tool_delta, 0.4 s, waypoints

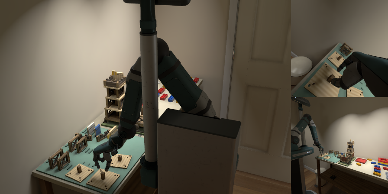R -216 851 1055, -6 100 -7, -89 -2 45, 14, tips 16 26 125, 15 67 126, 7 43 74. Base. Camera 931, -1 44 90, 100 3 0

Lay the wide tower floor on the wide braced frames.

R498499537499500500500t500499499i500500500m500500500 B500500500
